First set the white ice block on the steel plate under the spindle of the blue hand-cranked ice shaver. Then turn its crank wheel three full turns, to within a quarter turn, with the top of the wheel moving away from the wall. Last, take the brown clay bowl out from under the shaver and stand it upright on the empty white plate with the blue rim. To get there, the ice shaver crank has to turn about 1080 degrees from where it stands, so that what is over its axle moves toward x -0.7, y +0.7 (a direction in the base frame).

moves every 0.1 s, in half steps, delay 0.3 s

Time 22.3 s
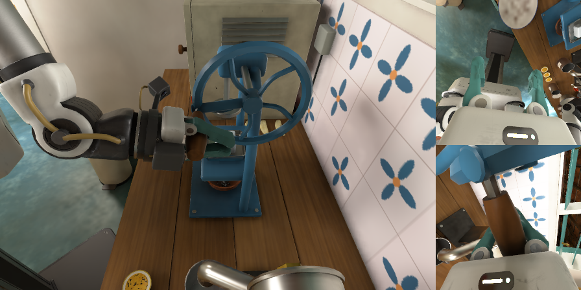C544 R505566311595528513528404500002e418484326 L431533407500600500569500428072e355497419

R598530501
R602502499
R598476501
R591454502
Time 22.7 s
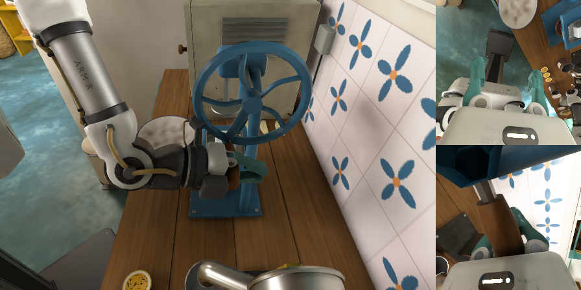C544 R521580311595528514528404500002e436499333 L432533407500600500569500428072e355497419

R578430501
R557410501
R531396499
R506388500
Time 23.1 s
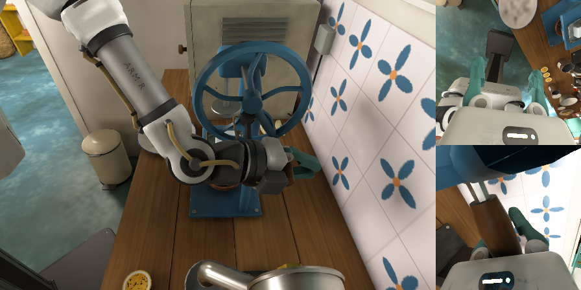C544 R541575312595527514527404500002e442506332 L432533407500600500569500428072e355497419

R477390498
R455398499
R432416500
R411432499
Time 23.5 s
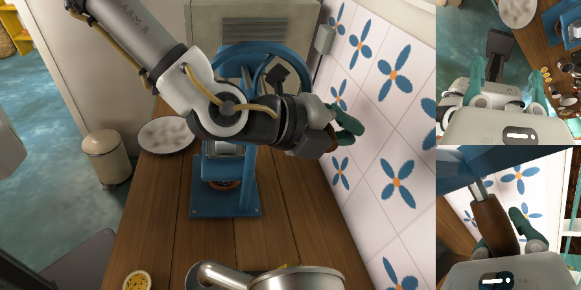C544 R547555312595527514527404500002e437499329 L432533407500600500569500428072e355497419

R395454498
R388476500
R392504501
R398532501
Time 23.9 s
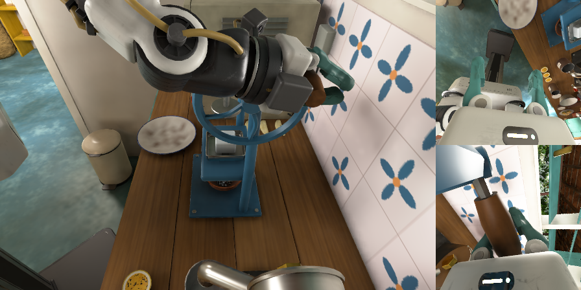C544 R534539311595527513527404500003e422485325 L433533407500600500569500428072e355497419

R409560500
R426580500
R449594499
R473602500
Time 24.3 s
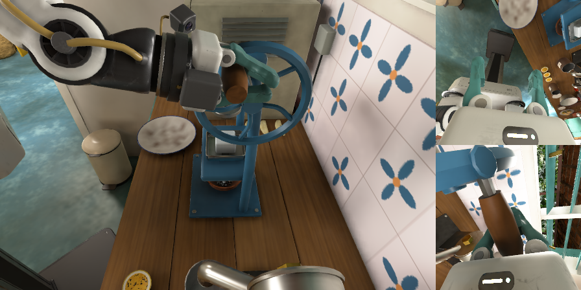C544 R513541311595527513527404500003e405478318 L432533407500600500569500428072e355497419

R496606499e604548547
R520604499
R550596500
R572586502
